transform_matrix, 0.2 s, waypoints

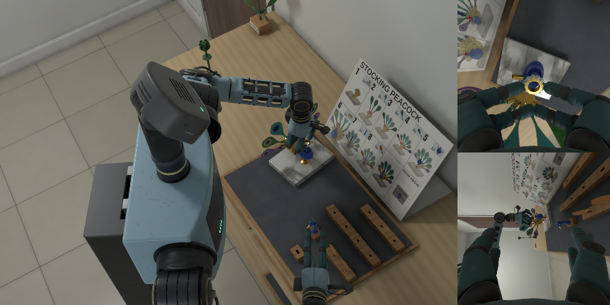R 327 61 216, 11 97 -20, 4 -21 -98, 112, tips 19 -66 131, 19 66 131, -19 66 131, -19 -66 131. L 304 490 124, -3 5 -100, -51 -86 -2, 24, tips 19 20 109, 19 -20 109, -19 -6 108, -19 6 108. Base. Camera 310 -729 1669, -12 61 -78, 99 2 -14
right matrix: 0.993 0.040 0.109 0.327 -0.099 -0.209 0.973 0.061 0.062 -0.977 -0.203 0.216; gripper: 0.112; thumb: 0.019 -0.066 0.131; index: 0.019 0.066 0.131; middle: -0.019 0.066 0.131; ring: -0.019 -0.066 0.131
left matrix: 0.858 -0.513 -0.034 0.304 -0.511 -0.858 0.046 0.490 -0.053 -0.022 -0.998 0.124; gripper: 0.024; thumb: 0.019 0.020 0.109; index: 0.019 -0.020 0.109; middle: -0.019 -0.006 0.108; ring: -0.019 0.006 0.108
base: 0.000 0.000 0.000

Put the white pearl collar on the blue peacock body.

right matrix: 0.993 0.040 0.109 0.327 -0.099 -0.209 0.973 0.061 0.062 -0.977 -0.204 0.216
left matrix: 0.858 -0.513 -0.034 0.304 -0.511 -0.858 0.045 0.490 -0.053 -0.021 -0.998 0.123; gripper: 0.009; thumb: 0.019 0.018 0.108; index: 0.019 -0.015 0.106; middle: -0.019 -0.004 0.106; ring: -0.019 0.004 0.106
